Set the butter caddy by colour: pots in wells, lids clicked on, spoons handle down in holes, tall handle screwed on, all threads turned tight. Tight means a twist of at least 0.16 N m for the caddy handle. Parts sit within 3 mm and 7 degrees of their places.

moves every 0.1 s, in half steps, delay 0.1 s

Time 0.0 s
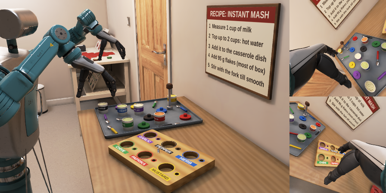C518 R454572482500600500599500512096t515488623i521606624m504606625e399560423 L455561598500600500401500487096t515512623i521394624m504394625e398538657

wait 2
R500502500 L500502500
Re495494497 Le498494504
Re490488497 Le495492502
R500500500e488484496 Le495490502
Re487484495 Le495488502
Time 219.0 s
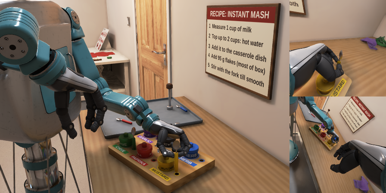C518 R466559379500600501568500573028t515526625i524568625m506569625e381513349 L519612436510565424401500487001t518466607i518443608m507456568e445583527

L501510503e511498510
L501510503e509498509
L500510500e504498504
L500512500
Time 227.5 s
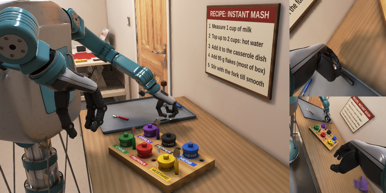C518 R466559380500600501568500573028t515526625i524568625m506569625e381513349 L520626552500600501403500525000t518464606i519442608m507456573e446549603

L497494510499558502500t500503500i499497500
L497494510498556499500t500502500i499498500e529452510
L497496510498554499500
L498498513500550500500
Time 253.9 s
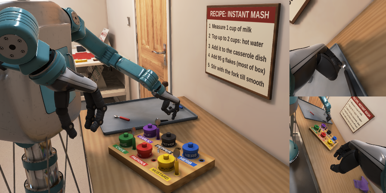C518 R466559379500600501568500573028t515526625i524568625m506569625e381513349 L526628560500600500406500465000t521456580i517449625m506456574e448556597

L489502526i500499500
L491502527i500501500
L491500527i500500501
L491500527i500501500
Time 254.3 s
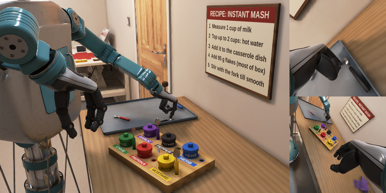C518 R466559379500600501568500573028t515526625i524568625m506569625e381513349 L523629566500600500406500465000t521456580i517450625m506456574e446553600

L491500522i500502500
L494500517
L495500511
hold
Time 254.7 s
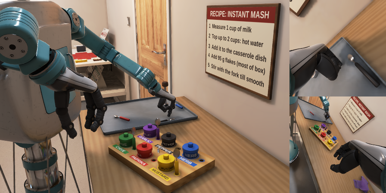C518 R466559379500600501568500573028t515526625i524568625m506569625e381513349 L522629570500600499406500465000t521456580i517452624m506456574e445551602

hold
hold
L501486489
L502474474
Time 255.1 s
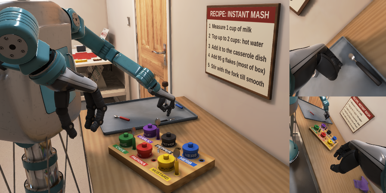C518 R466559379500600501568500573028t515526625i524568625m506569625e381513349 L522628570500600500406500465000t521456580i517453624m506456574e445550602

L503478459
L504492448
L504500444e517524475
L502504447
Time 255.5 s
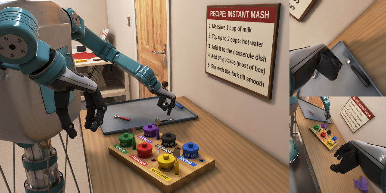C518 R466559379500600501568500573028t515526625i524568625m506569625e381513349 L522625559500600499406500465000t521456580i517453624m506456574e447554598

L502510465
L501518485
L501520498
L500518500
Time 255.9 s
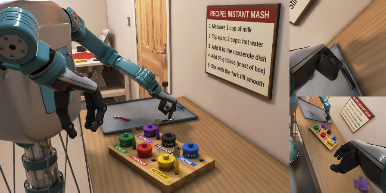C518 R466559379500600501568500573028t515526625i524568625m506569625e381513349 L522627554500600500406500465000t521456580i517453624m506456574e448558595

L499510497
L502504492
L503500486
L505500482
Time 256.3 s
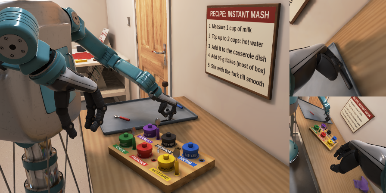C518 R466559379500600501568500573028t515526625i524568625m506569625e381513349 L523629553500600500406500465000t521456580i517453624m506456574e449559594

L505500478
L505500476
L506500474
L505500476
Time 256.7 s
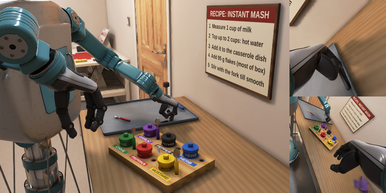C518 R466559380500600501568500573028t515526625i524568625m506569625e381513349 L523629549500600500407500465000t521456580i517453624m506456574e450562591

L505498476
L505498476
L505500476
L505500478
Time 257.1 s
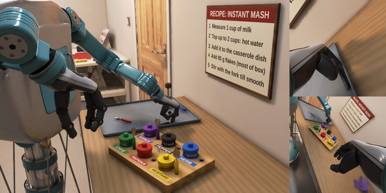C518 R466559380500600501568500573028t515526625i524568625m506569625e381513349 L524629544500600500406500465000t521456580i517453624m506456574e452564587

L503500486i500498501
hold
hold
hold
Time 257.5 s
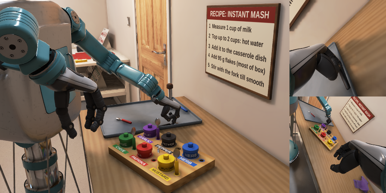C518 R466559379500600501568500573028t515526625i524568625m506569625e381513349 L525629542500600500406500465000t521456580i517452625m506456574e452565586

hold
hold
L496500516500494500500i499500500
L490500529500490500500
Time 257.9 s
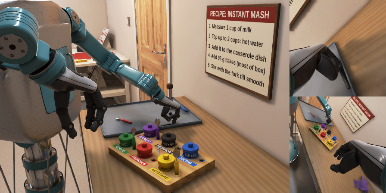C518 R466559379500600501568500573028t515526625i524568625m506569625e381513349 L525629543500600499407500463000t521456580i517451625m506456574e452564586

L483500534500488500500i500501500
L478500531500486500500
L474500529500486500500
L469500525500488500500
